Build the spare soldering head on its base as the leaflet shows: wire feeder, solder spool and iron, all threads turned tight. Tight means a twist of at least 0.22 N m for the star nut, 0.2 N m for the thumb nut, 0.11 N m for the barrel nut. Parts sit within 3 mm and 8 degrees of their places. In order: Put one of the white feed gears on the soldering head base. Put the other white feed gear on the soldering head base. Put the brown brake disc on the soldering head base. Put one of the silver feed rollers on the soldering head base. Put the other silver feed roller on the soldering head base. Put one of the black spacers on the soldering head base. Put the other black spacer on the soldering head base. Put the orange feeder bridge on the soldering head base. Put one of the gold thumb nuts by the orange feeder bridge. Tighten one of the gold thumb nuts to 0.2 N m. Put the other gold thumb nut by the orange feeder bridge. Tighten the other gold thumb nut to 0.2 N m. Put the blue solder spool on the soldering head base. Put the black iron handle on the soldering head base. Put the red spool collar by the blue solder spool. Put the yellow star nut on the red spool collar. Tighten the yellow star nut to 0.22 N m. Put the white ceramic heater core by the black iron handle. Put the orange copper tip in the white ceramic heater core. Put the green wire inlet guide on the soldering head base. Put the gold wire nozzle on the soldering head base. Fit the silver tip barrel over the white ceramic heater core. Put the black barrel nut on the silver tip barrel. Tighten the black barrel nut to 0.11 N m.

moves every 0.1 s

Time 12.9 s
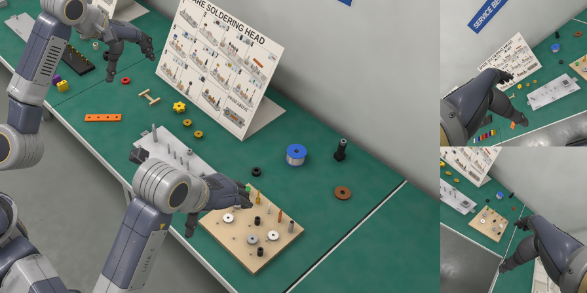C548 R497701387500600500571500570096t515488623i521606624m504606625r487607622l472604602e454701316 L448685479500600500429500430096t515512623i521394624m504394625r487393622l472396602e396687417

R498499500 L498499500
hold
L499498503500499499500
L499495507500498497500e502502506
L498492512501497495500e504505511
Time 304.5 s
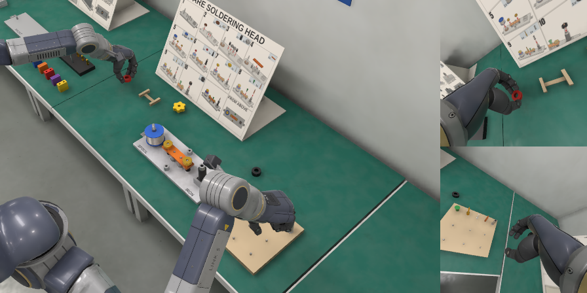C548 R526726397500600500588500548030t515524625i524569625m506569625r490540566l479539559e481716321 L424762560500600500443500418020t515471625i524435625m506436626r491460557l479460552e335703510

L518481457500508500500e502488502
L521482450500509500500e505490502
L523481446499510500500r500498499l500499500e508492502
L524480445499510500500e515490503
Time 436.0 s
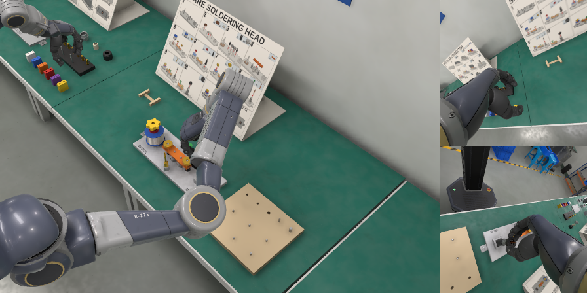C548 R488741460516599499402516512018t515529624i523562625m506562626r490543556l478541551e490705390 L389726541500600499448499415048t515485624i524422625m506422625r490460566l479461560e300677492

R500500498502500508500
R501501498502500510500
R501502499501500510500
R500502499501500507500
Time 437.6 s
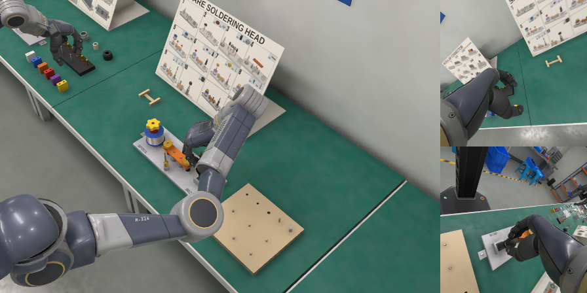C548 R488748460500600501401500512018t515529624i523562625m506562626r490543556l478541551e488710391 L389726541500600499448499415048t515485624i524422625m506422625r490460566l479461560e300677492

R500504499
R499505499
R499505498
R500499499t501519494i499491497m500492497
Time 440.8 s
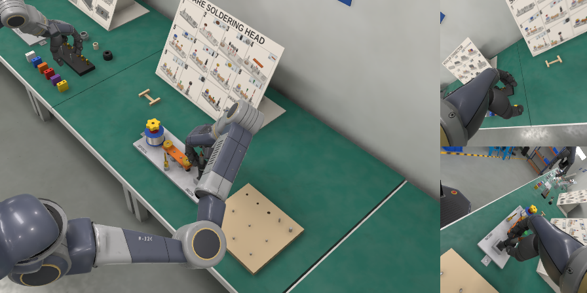C548 R488749460501600500420501560018t515529624i524562625m506563626r490543556l478542551e489720377 L389726541500600499448499415048t515485624i524422625m506422625r490460566l479461560e300677492

R499499500500551500500t502516495m500492497
R499499500500551500500e496516470
R499499499500551500500
R499499499501550500500
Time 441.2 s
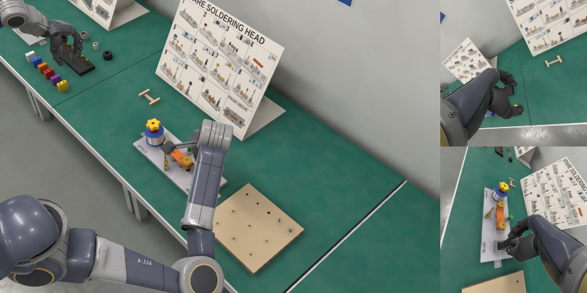C548 R488749460501600499486501599018t515529624i524562625m507563626r490543556l478542551e488727364 L389726541500600499448499415048t515485624i524422625m506422625r490460566l479461560e300677492

R500499499501550500500
R500500500500551500500
R500500500500551500500
R500500500500551500500e498496533
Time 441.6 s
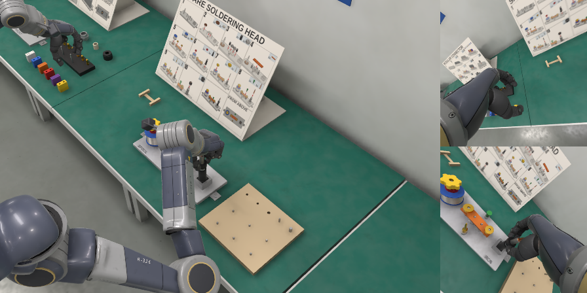C548 R488749460500600500560500580018t515529624i524562625m507563626r490543556l478542551e486730368 L389726541500600499448499415048t515485624i524422625m506422625r490460566l479461560e300677493

R500500499499551500500
R501500499499550500500
R500500499499542500500
R499500498499534500500e493491532
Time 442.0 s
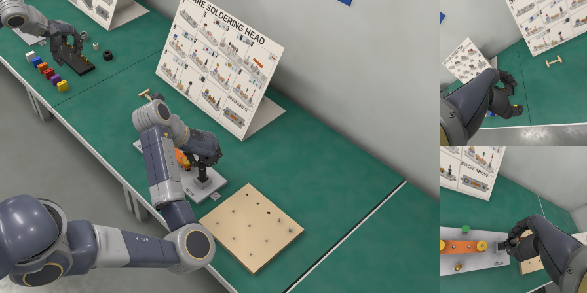C548 R488749461499600501598500521018t515529624i524562625m507563626r490543556l478542551e483729385 L389726541500600499448499415048t515485624i524422625m506422625r490460566l479461560e300677493

R499500499499531500500e508465523
R499500499499534500500e518434522
R501499497499541500500e511424527
R502499497499546501500e497432531
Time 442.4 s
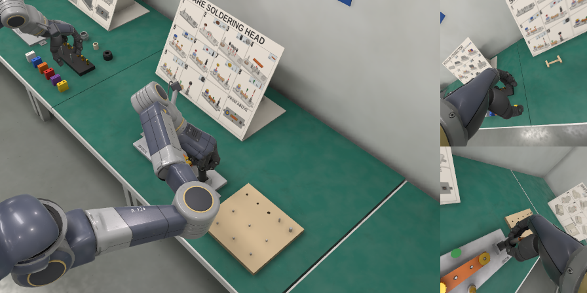C548 R488750460500600499594500467018t515529624i524562625m507563626r490543556l478542551e487705396 L389726541500600499448499415048t515485624i524422625m506422625r490460566l479461560e300677492

R500498498500549501500e487446533
R500497499501541500500e484465526 Le501500501
R500497499501521500500
hold
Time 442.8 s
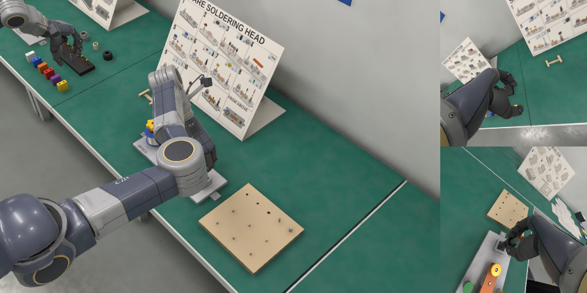C548 R488749460500600500562500422018t515529624i524562625m507563626r490543556l478542551e482689406 L389726541500600499448499415048t515485624i524422625m506422625r490460566l479461560e300677492

hold
hold
R499499499500500500500
Rt502512497i499494498m499494497
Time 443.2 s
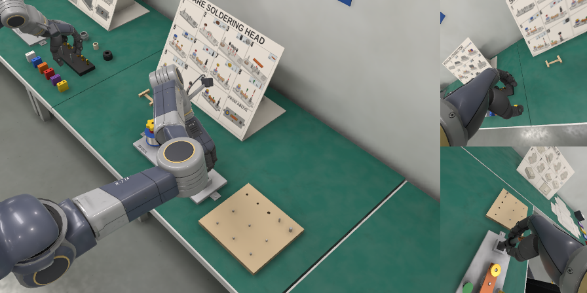C548 R488749460500600500562500422018t515529624i524562625m507563626r490543556l478542551e482689406 L389726541500600499448499415048t515485624i524422625m506422625r490460566l479461560e300677492

Rt501505499i500498499m500498499
Rt500499500i500501500m500501500
Rt500498500i500502500m500502500
Rt500497500i500503500m500503500
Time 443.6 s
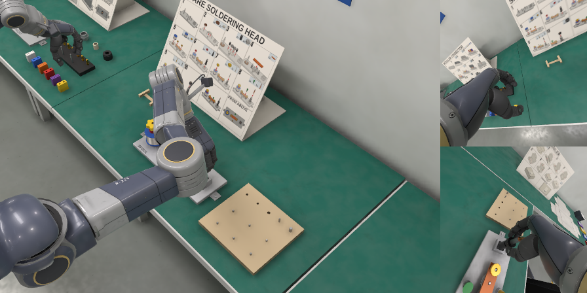C548 R488749460500600500562500422022t515527625i524564625m507565626r490543556l478542551e482689406 L389726541500600499448499415048t515485624i524422625m506422625r490460566l479461560e300677492

Rt500496500i500504500m500504500
Rt500496500i500506500m500506500r500499502l500499501
Rt500498500m500504500r500498506l501497503
Rr500498504l501498506
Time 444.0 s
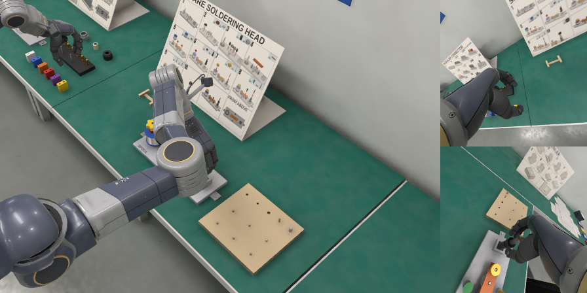C548 R488749460500600500562500422031t515524625i524570625m507570626r490541559l478540553e482689406 L389726541500600499448499415048t515485624i524422625m506422625r490460566l479461560e300677492

Rr500497504l500499504
Rr500498504l500500502
Rm500500499l500500502e499497501
R500500499500497500500e499491500
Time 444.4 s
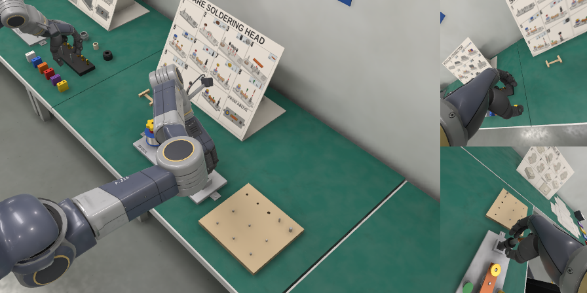C548 R488749460500600500563500422032t515524625i524570625m507570625r490539564l478540557e482689406 L389726541500600499448499415048t515485624i524422625m506422625r490460566l479461560e300677492

R500500499500480500500r500500502e502475493
R500500498500461500500r500501501l500500502e508470482
R499500497500452500500r500501501
R499500498500450501500r500501501
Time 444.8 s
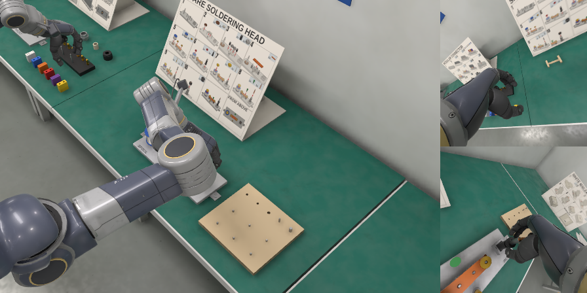C548 R488750460500600499596500471032t515524625i524570625m507570625r490540565l478540559e485679399 L389726541500600499448499415048t515485624i524422625m506422625r490460566l479461560e300677492

R500500499500450501500
R500500499501450500500l501499501e515492458
R499500499501449500500
R499499499500450500500e511497453
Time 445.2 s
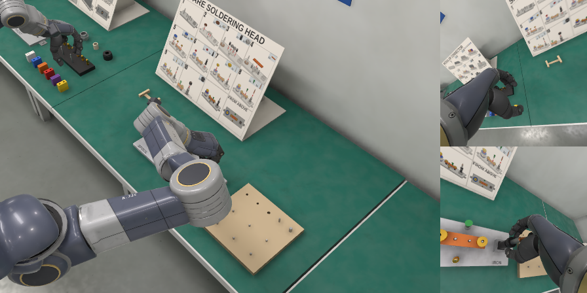C548 R488750460500600499588501547032t515524625i524570625m507570625r490540566l479539560e492675380 L389726541500600499448499415048t515485624i524422625m506422625r490460566l479461560e300677492

R500499499501452500500
R501499499501455501500e505503461
R501499499500460501500
R501499499501465500500
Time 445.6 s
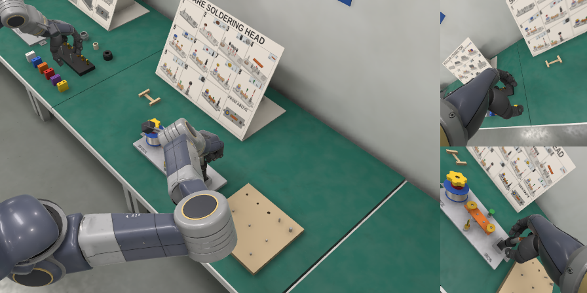C548 R488750460501600498540501592032t515524625i524570625m507570625r490540566l479539560e495676364 L389726541500600499448499415048t515485624i524422625m506422625r490460566l479461560e300677492

R501499499501468501500
R501499500501469501500
R501499500501468500500
R500499499501467500500
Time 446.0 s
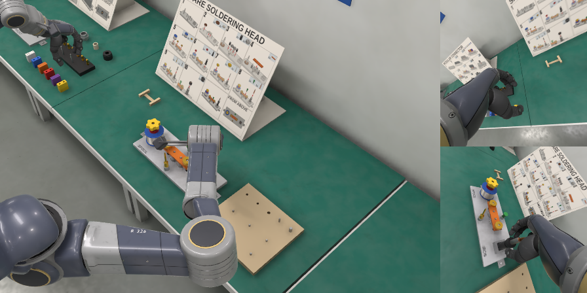C548 R488750460500600500493500600032t515524625i524570625m507570625r490540566l479539560e496685358 L389726541500600499448499415048t515485624i524422625m506422625r490460566l479461560e300677492

R500500498500465500500
R500500499500461499500
R500500499500456500500e499522529
R500500499500452500500
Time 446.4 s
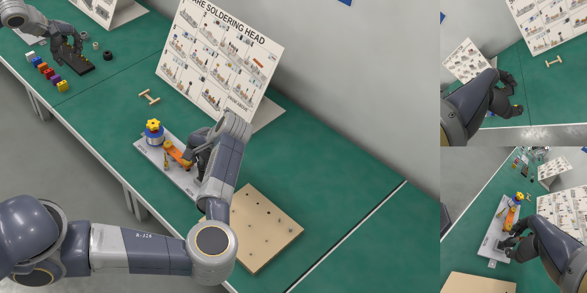C548 R488750460500600500435500576032t515524625i524570625m507570625r490540566l479539560e496698364 L389726541500600499448499415048t515485624i524422625m506422625r490460566l479461560e300677492

R499500500500450499500e494504547
R499500499500450499500
R500499499500453500500
R499499499500470500500
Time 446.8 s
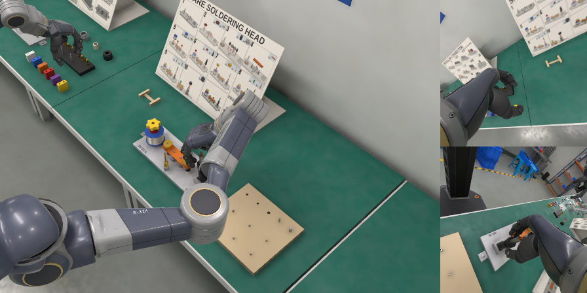C548 R488750460499600501401499516032t515524625i524570625m507570625r490540566l479539560e492699385 L389726541500600499448499415048t515485624i524422625m506422625r490460566l479461560e300677492

hold
hold
hold
hold
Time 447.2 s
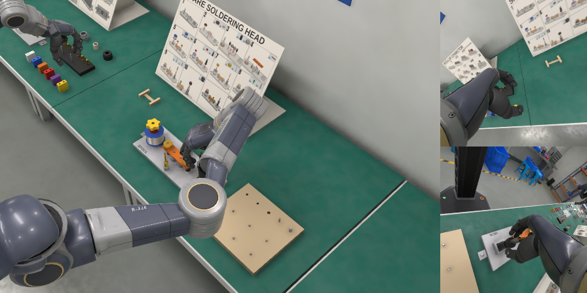C548 R488750460500600501401500512032t515524625i524570625m507570625r490540566l479539560e491699388 L389726540500600499448499415048t515485624i524422625m506422625r490460566l479461560e300677492

hold
Rt500506500i500495500m500496500
R500500499500499499500
Ri500495500m500496500
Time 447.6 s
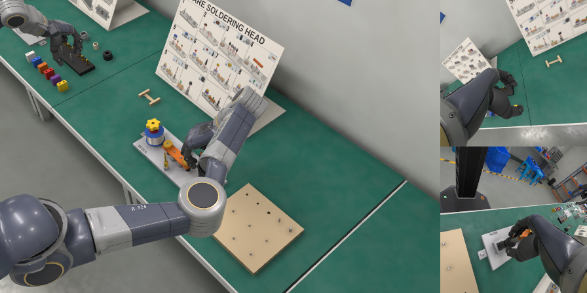C548 R488750460501600500401500512024t515528625i524566625m507567625r490540566l479539560e491699389 L389726541500600499448499415048t515485624i524422625m506422625r490460566l479461560e300677492

R500499498500500500500t500501500i500495500m500496500
Rt500499500i500495500m500496501e500496501
Ri500499500m500495501
Rm500495500
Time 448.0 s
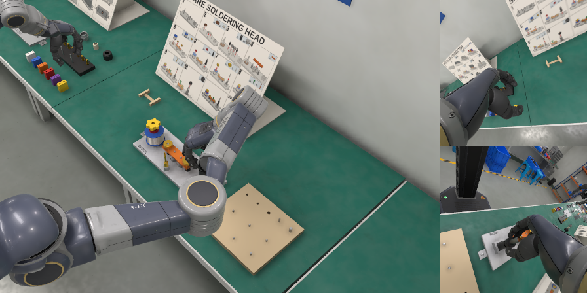C548 R488750460500600500401500512022t515526625i524563626m507563626r490540566l479539560e491698389 L389726541500600499448499415048t515485624i524422625m506422625r490460566l479461560e300677492

Rt500504499i500498499m500499499
Rt501510498i499494499m499497498r500500499l500500499
R500500499500504500500t501514497i499493499m499496498r500500497l500500497
R500500499500522500500t501512497m500495498l501500497
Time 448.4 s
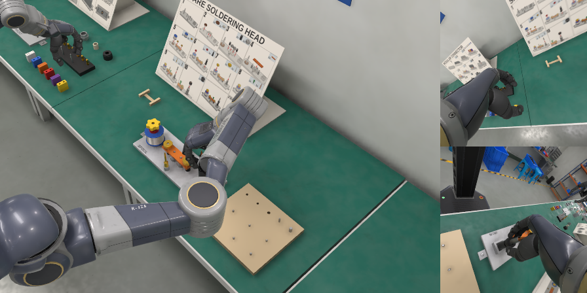C548 R488750460500600500402500519019t514529625i524563626m506562625r490540564l479539558e491698388 L389726541500600499448499415048t515485624i524422625m506422625r490460566l479461560e300677492

R500500498500541500500i499493498m500495498r500500497e512506454
R500500497500550500500t502511497m500494498r500500497l501501497
R500499498500551500500t502513497i498492498e507497452
R500499499501548500500t503514496i498492497m500493497r500500497
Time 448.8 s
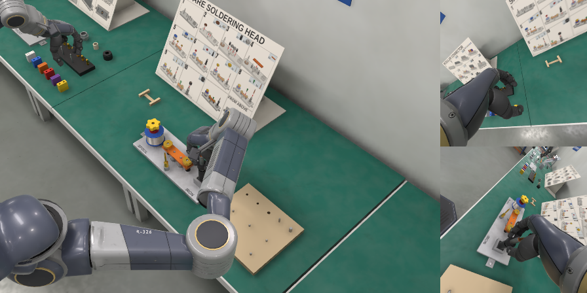C548 R488750460501600499440501580018t513529624i524562626m506562625r490540561l479540555e496699368 L389726540500600499448499415048t515485624i524422625m506422625r490460566l479461560e300677492

R500500499501545500500t503515496r500500497l500500498e502476469
R499500499501541500500l500500498
R499499498501536500500t504515496r500501497l500500498e498463492
R500499498501532500500l500501498
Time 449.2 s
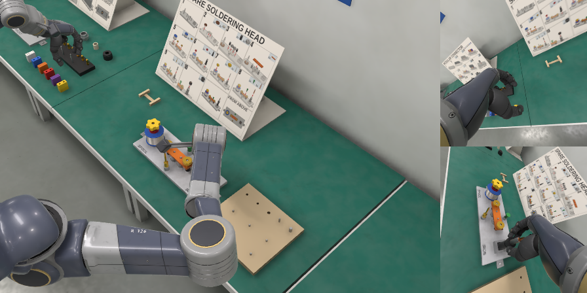C548 R488750460500600500496500600018t514529624i524562625m507562625r491540558l479540552e496686358 L389726541500600499448499415048t515485624i524422625m506422625r490460566l479461560e300677492

R500499499500531500500t504513497i499493498m499494498
R499500499500531500500t503511497i499494498m499495498r499501499e497481511
R499500499500531500500l500501499
R499499499500533500500t503512497i499493498r499502499
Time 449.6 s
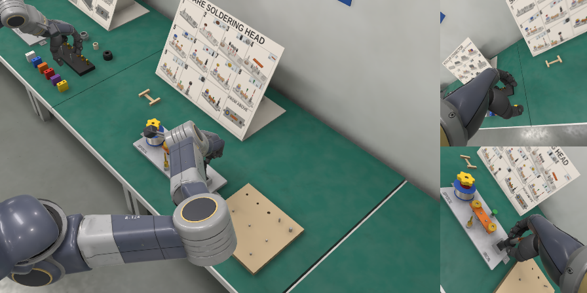C548 R488750460500600499542501591018t514529624i524562625m506562625r490541556l478541551e495675362 L389726541500600499448499415048t515485624i524422625m506422625r490460566l479461560e300677492

R500499499500539500500t503513497i498492498m500494498
R500500499500543500500t503515496i498491498m500493498
R500500500500547500500e494499543
R500500499500550500500
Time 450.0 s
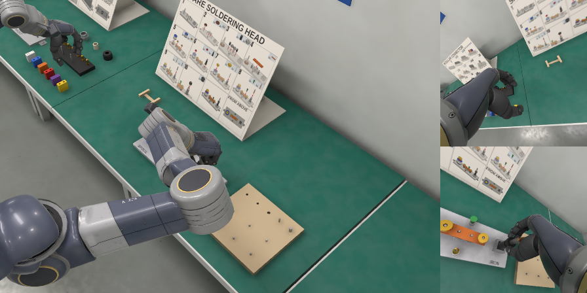C548 R488750460500600500589500545018t514529624i524562626m506562626r490543556l478542551e493674376 L389726541500600499448499415048t515485624i524422625m506422625r490460566l479461560e300677492

R499500499500551500500e488507549
R499500499499552500500
R499500499499552500500e484513544
R499500498500551501500
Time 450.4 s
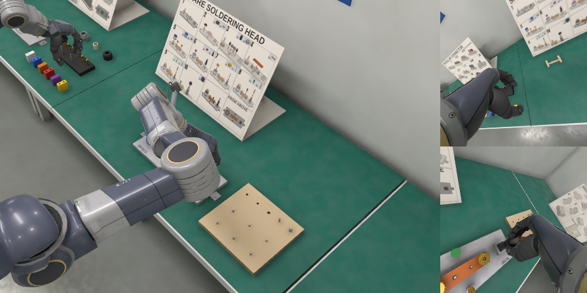C548 R488750460500600501595500468018t514529624i524562626m506562626r490543556l478542551e487678395 L389726541500600499448499415048t515485624i524422625m506422625r490460566l479461560e300677492

R499500498499551501500e482511534
R498501498499549501500e478500533
R498500499500531500500e484495521
R499499499500511500500
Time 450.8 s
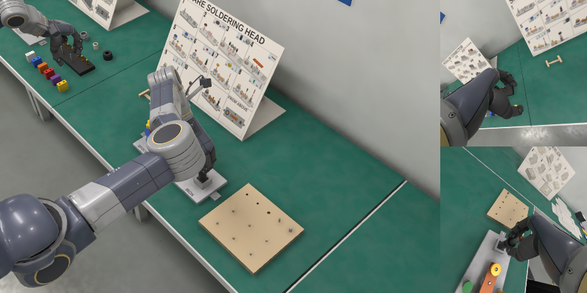C548 R488750460500600500563500422018t514529624i524562626m506562626r490543556l478542551e479679407 L389726541500600499448499415048t515485624i524422625m506422625r490460566l479461560e300677492

Rt502513497i499492497m500495498
Rt502510497i499493497m500496498
hold
Rt502509498i499495498
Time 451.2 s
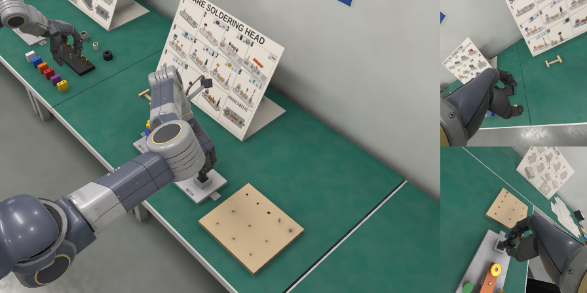C548 R488750460500600500562500422018t514528624i524561625m506562625r490543556l478542551e479679408 L389726541500600499448499415048t515485624i524422625m506422625r490460566l479461560e300677492

Rt501504500i499498500m500499500
Rt500499500i500501500m500501500
Rt500498500i500502500m500502500
Rt500497500i500503500m500503500
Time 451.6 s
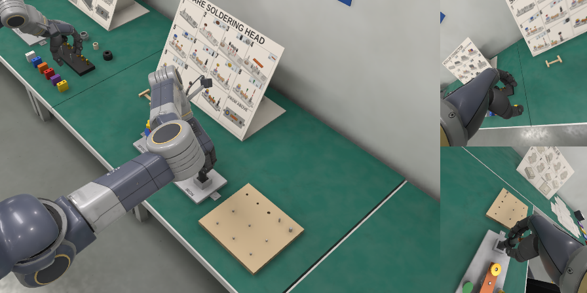C548 R488750460500600500562500422022t514526625i524563625m506563625r490543556l478542551e479679408 L389726541500600499448499415048t515485624i524422625m506422625r490460566l479461560e300677492

Rt500496500i500504500m500504500
Rt501496500i500507500m500507500r500498503l500499501
Rt501499500i500505500m500505500r500498506l501498505
Rr500499505l500499504
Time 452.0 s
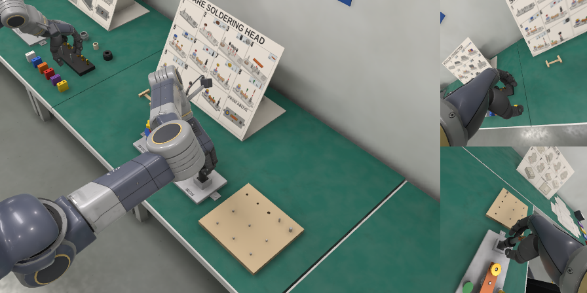C548 R488750460500600500562500422032t515523625i524570626m506570626r490541560l478540554e479679408 L389726541500600499448499415048t515485624i524422625m506422625r490460566l479461560e300677492

Rr500500503l500499503
Rr500500502l501498503
Rr500500502l501498503
R500499499500497500500r500500502
R500499499500480500500r500500502
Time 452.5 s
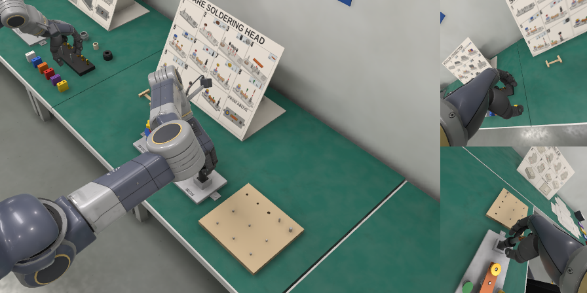C548 R488750460500600500564500423031t515524625i524570626m506570626r490541563l479538558e479679407 L389726541500600499448499415048t515485624i524422625m506422625r490460566l479461560e300677492

R500500498500461500500r500500502l500501501e510484480
R500500498501452501500r500500502
R500499498500450501500l500501501e513480468
R500499499500449500500l500500501
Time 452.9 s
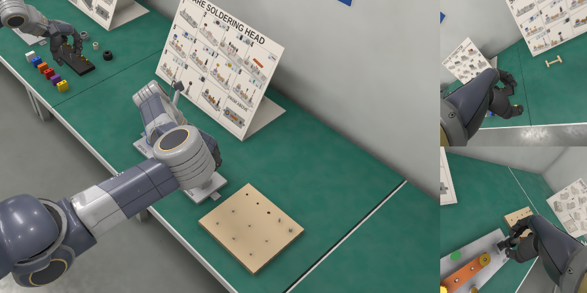C548 R488750460499600499598501481031t515524625i524570626m506570626r490541565l478539559e485671396 L389726541500600499448499415048t515485624i524422625m506422625r490460566l479461560e300677492

R500499499501450500500e514488459
R499499499501450500500
R499499498500450500500
R500500498500452501500e513511453
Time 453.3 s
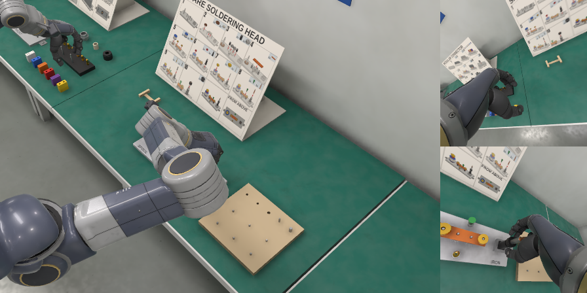C548 R488750460500600499583501555031t515524625i524570626m506570626r490541566l478539559e491668377 L389726541500600499448499415048t515485624i524422625m506422625r490460566l479461560e300677492

R501500499501455501500
R501499499501460501500
R501499500501466501500
R501499500501469500500
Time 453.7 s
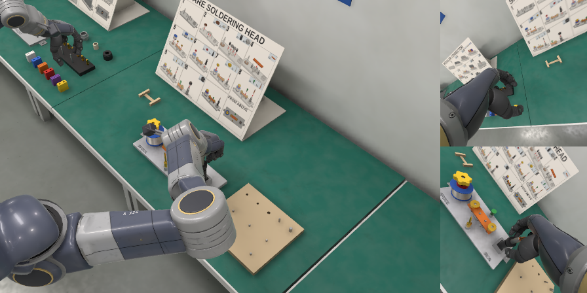C548 R488750460500600499535501594031t515524625i524570626m506570626r490541566l478539559e494673362 L389726541500600499448499415048t515485624i524422625m506422625r490460566l479461560e300677492

R501499500501469500500
R500499499501469500500e506539488
R500500499501469500500e505550494
R500500498500467500500
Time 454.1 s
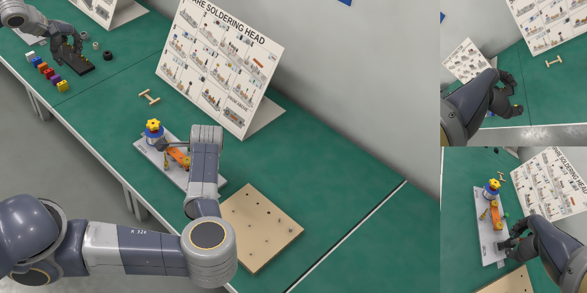C548 R488750460500600500488500599031t515524625i524570626m506570626r490541566l478539559e497689357 L389726541500600499448499415048t515485624i524422625m506422625r490460566l479461560e300677492

R500500498499462500500
R500500499500457500500
R500500500500453500500e497514536
R500500499500451499500
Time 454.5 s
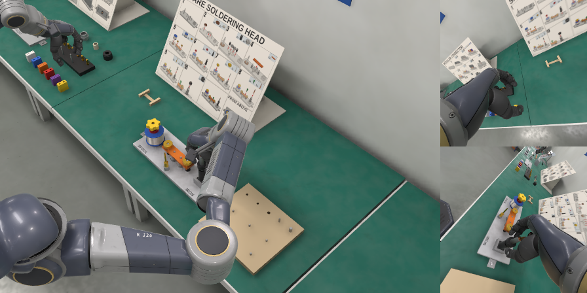C548 R488750460500600500431500573031t515524625i524570626m506570626r490541566l478539559e496700368 L389726541500600499448499415048t515485624i524422625m506422625r490460566l479461560e300677492

R499499499500450499500
R499499499500450500500e487492557
R500499500500466500500
R500498500500487499500
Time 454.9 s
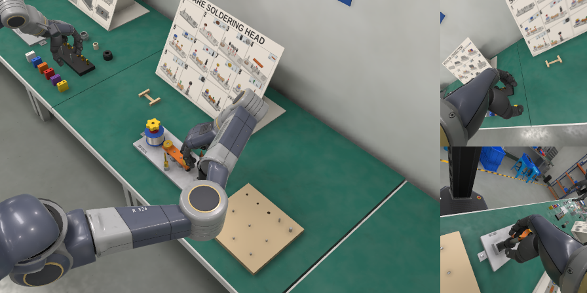C548 R488750460499600501401499514031t515524625i524570626m506570626r490541566l478539559e491699388 L389726541500600499448499415048t515485624i524422625m506422625r490460566l479461560e300677492

hold
hold
R500500498
hold
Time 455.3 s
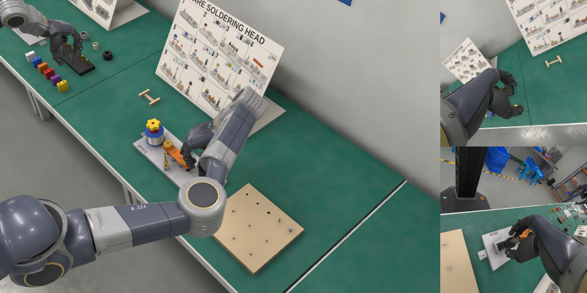C548 R488750460500600500401500512031t515524625i524570626m506570626r490541566l478539559e491698389 L389726541500600499448500415048t515485624i524422625m506422625r490460566l479461560e300677492

Rt500506500i500494500m500495500
hold
Rt500506500i500494500m500494500
Rt500506500i499494500m500494500
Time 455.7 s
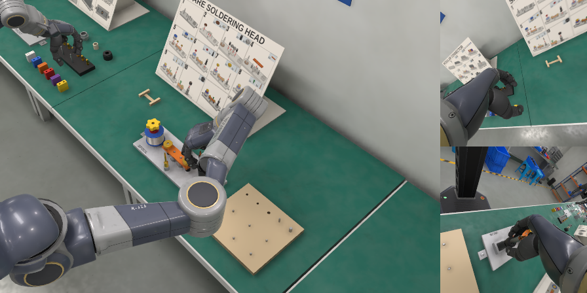C548 R488750460500600500401500512022t515528625i524565626m506565626r490541566l478539559e491698389 L389726541500600499448499415048t515485624i524422625m506422625r490460566l479461560e300677492

Rt500500499i499499500m500494500
Rt501505499i499498499m500499499
R500500499t501511497i499496498m500498498r500500499l501501499
Rt501514496i500495498m500497497r500500497l501501497
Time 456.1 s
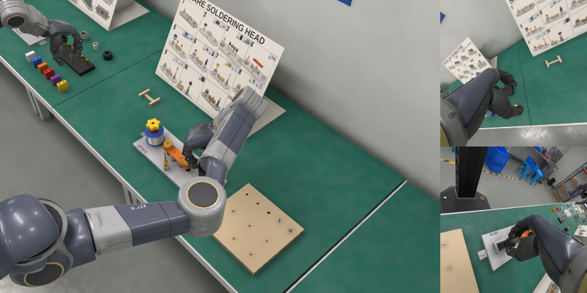C548 R488750460500600500401500512020t515528625i524564625m506564626r490541565l478539559e491698389 L389726541500600499448499415048t515485624i524422625m506422625r490460566l479461560e300677492

Rt501512497
Ri499494498m500495498r500500497
R499499499500508500500r500500497l501500498
R499499499500528500500t501511497l501501498
